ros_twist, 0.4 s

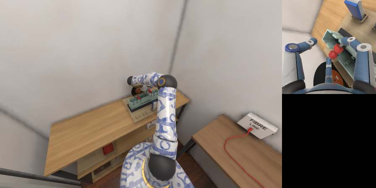R 589 -268 957, 5 -76 -64, -4 64 -77, 73, tips 0 -44 146, 40 22 146, -40 22 147. Base. Camera 15 115 1533, 66 -32 -68, -43 -90 0

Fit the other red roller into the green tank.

twist: {linear: {x: 0.004, y: 0.001, z: -0.035}, angular: {x: 0.00, y: 0.00, z: 0.00}}
gripper: {position: 0.059}
thumb: {thumb_x: 0.000, thumb_y: 0.000, thumb_z: 0.000}
index: {index_x: -0.003, index_y: 0.001, index_z: 0.000}
middle: {middle_x: 0.003, middle_y: 0.000, middle_z: 0.000}
cmd_vel: {linear: {x: 0.000, y: 0.000}, angular: {z: 0.000}}
